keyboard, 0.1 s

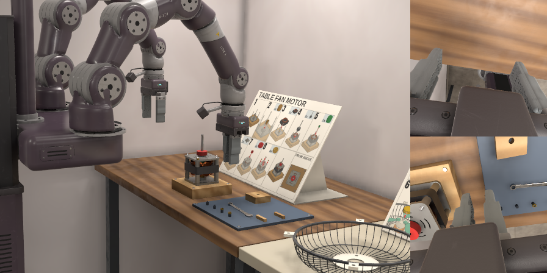R 79 383 1730, 0 100 1, 49 1 -87, 18. L -161 320 2059, 0 100 0, 49 0 -87, 94. Base. Camera 493, 0 18 98, 100 -2 0

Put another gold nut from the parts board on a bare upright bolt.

R> f7 s22
